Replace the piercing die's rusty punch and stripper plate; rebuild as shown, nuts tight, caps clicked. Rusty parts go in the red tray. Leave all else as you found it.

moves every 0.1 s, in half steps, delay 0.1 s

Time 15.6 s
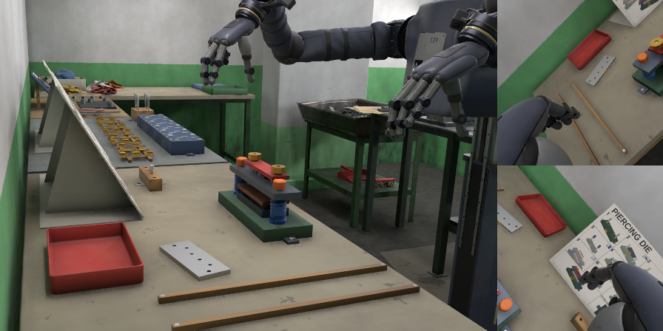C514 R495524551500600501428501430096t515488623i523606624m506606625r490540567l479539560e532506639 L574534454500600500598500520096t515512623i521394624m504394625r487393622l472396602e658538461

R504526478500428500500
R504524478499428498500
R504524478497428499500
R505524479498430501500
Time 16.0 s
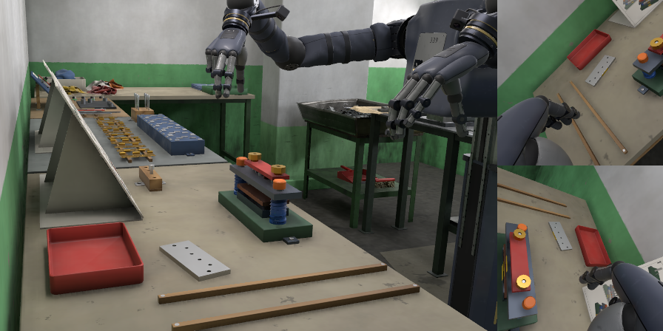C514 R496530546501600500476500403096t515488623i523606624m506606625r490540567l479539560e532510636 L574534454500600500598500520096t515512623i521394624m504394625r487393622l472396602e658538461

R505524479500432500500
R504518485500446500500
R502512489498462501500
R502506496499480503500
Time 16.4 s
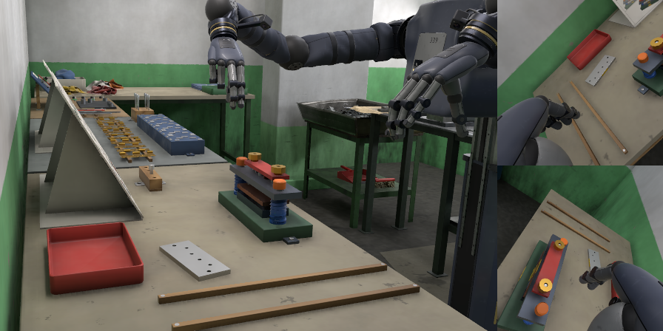C514 R496535542501600500521500402096t515488623i523606624m506606625r490540567l479539560e534510625 L574534454500600500598500520096t515512623i521394624m504394625r487393622l472396602e658538461

R501502502501494502500
R501500502
hold
hold
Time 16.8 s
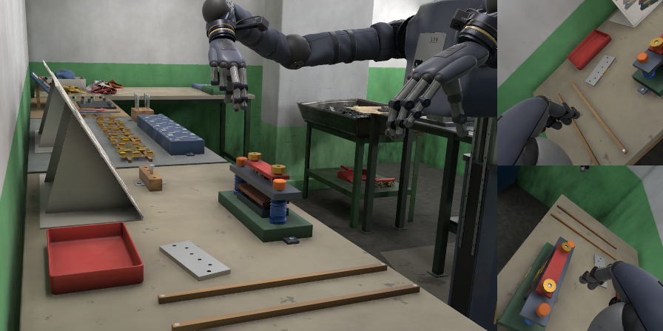C514 R497535542500600500527500404096t515488623i523606624m506606625r490540567l479539560e534509622 L574534454500600500598500520096t515512623i521394624m504394625r487393622l472396602e658538461

Lr500501500
Li501500500m501500500r500518501l500505503
Li502500500r501547490l503533506
Li502500500m502500500r502562461l507560489
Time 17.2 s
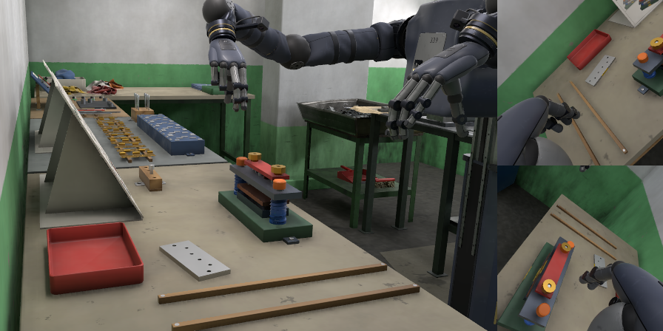C514 R497535541500600500527500404096t515488623i523606624m506606625r490540567l479539560e534509622 L574534454500600500598500520096t515512623i522395624m504394625r488405623l472399604e658538461

Lr502543450l507556460
Lr501516458l502528455
Lr501502481
Ll501500492
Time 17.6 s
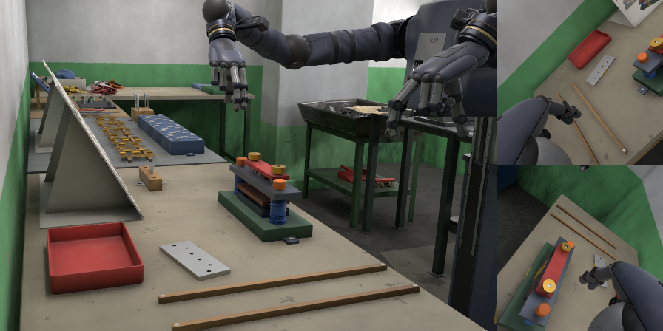C514 R497535541500600500527500404096t515488623i523606624m506606625r490540567l479539560e534509623 L574534454500600500598500520096t515512623i523394624m506394625r490459570l478462566e658538461

Lr500500498l501500498
L498500501r500500499l501500498
L495502503502504499500l500499497
L490504507502508499500l500500498e490502500
L484506509503510501500e486506500
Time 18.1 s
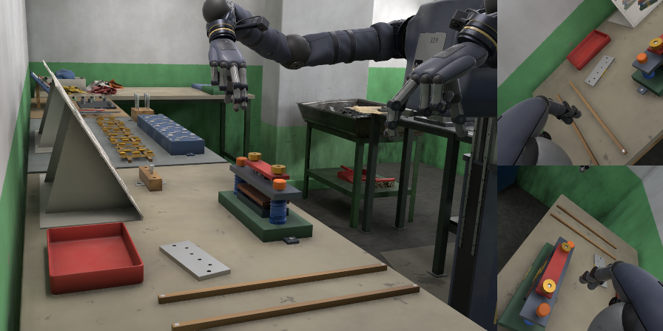C514 R497535542500600500527500404096t515488623i523606624m506606625r490540567l479539560e534509623 L574534454500600501598499519096t515512623i523394624m506394625r490460566l479461561e657537461

L477510513504514499500e483504497
L474512518506518498500e475504495
L468512520507522500500e469504494
L464512522507526500500e465504495
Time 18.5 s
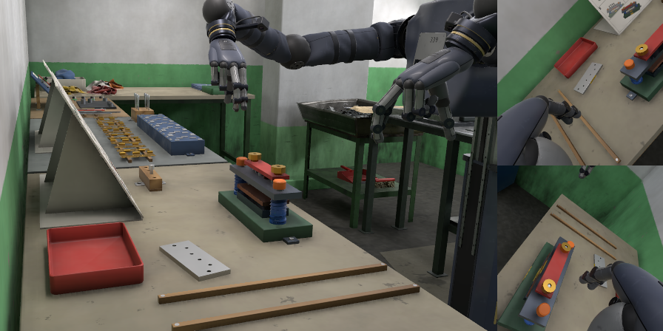C514 R497535542500600500527500404096t515488623i523606624m506606625r490540567l479539560e534509623 L569536457502600504600498508096t515512623i523394624m506394625r490460566l478461560e653538461

R500498500 L460512527507530500500e462502495
L458512531507532500500e459500494
L455512533507532500500e457498493
L452510533506534501500e454494493
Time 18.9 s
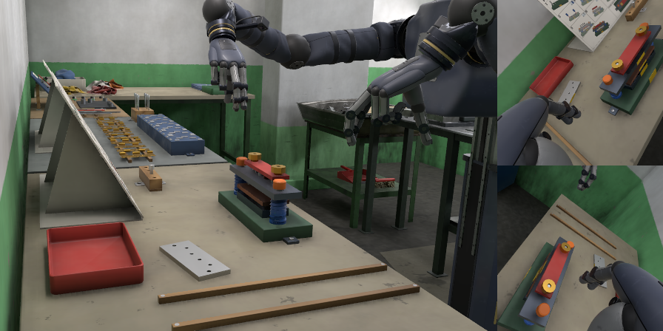C514 R497535541500600500527500404096t515488623i523606624m506606625r490540567l479539560e534509622 L561539463504600509599497486096t515512623i523394624m506394625r490460566l478461560e645538459

L451508534506536501500
L452506536506536501500
L453504535505538504500e452486494
L453504535503538505500e454480493
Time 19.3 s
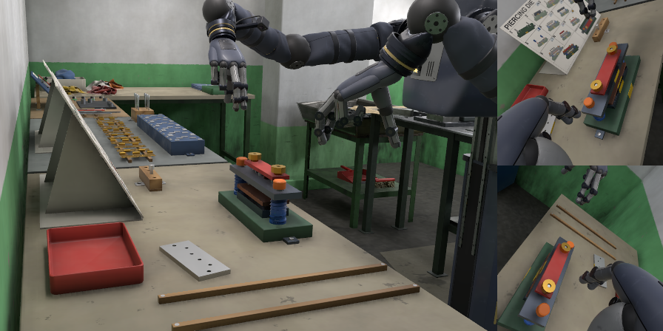C514 R497535541500600500527500404096t515488623i523606624m506606625r490540567l479539560e534509622 L550541471507599511591498459096t515512623i523394624m506394625r490460566l478461560e633536458

L456502531502534503500e454476493
L458500527502532503500e455474495
L460498523501532504500e459468494
L464498518501530504500e461462493
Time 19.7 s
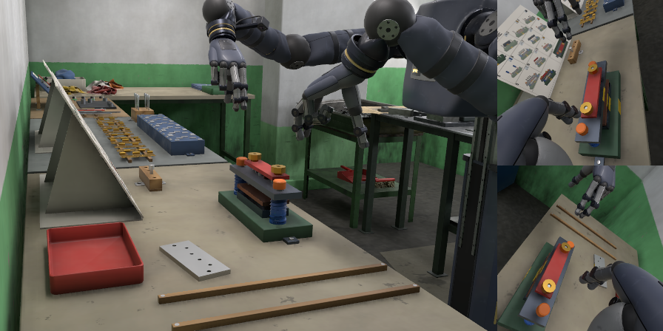C514 R497535542500600500527500404096t515488623i523606624m506606625r490540567l479539560e534509622 L540542478508599511577501436096t515512623i523394624m506394625r490460566l478461560e622530456

L467496513498526504500e467464494
L470494506498524504500e469460494
L473492499499522506500e472460495
L474492494496518505500e475458495
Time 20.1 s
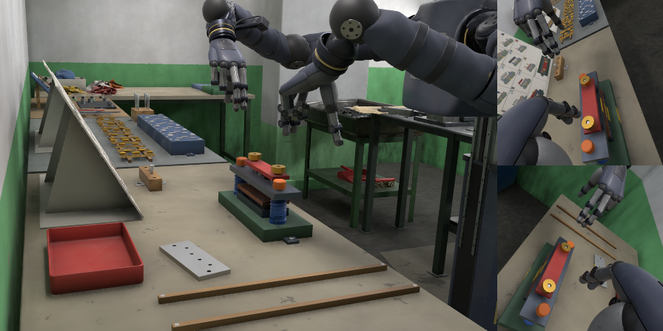C514 R497535542500600500527500404096t515488623i523606624m506606625r490540567l479539560e534509622 L532541481508599508561502421096t515512623i523394624m506394625r490460566l478461560e614522455

R500500500 L477492491496516505500e481460496
L481490486496512505500e485460496
L483490483496510505500e488462496
L485488481496510505500e487468499
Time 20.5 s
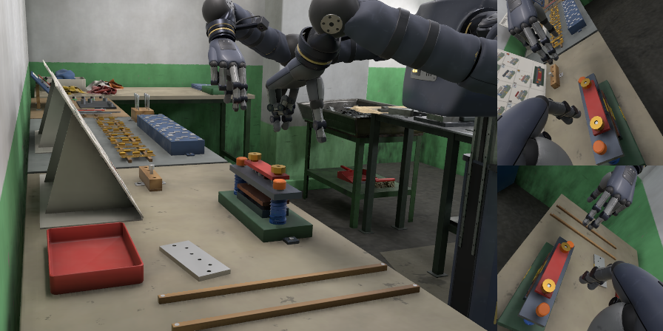C514 R496535541500600500527500404096t515488623i523606624m506606625r490540567l479539560e534509622 L527539479505600505550502414096t515512623i523394624m506394625r490460566l478461560e609513454

L488488482496508505500e492468498
L490490482496504505500e496474498
L493490483495504503500e497480499
L495492486497504502500e497478499
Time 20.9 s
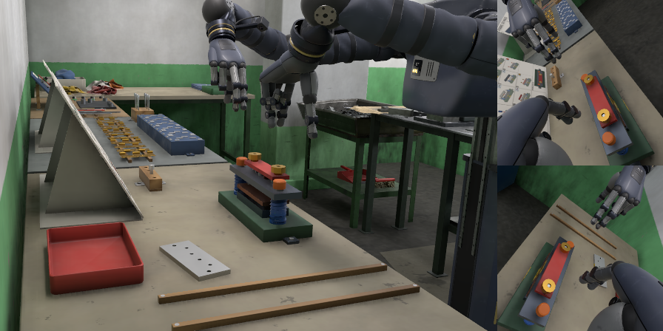C514 R496535541500600500527500404096t515488623i523606624m506606625r490540567l479539560e534509622 L524537474502600502545501411096t515512623i523394624m506394625r490460566l478461560e607506454

L496492488e497484499
L496494491499500503500e502488499
Le497496499
L501498497
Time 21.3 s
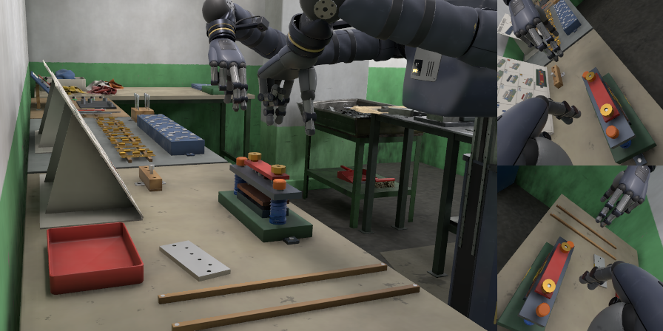C514 R497535541500600500527500404096t515488623i523606624m506606625r490540567l479539560e534509622 L523536472500600500543500410096t515512623i523394624m506394625r490460566l478461560e606502454

hold
hold
hold
B501500504
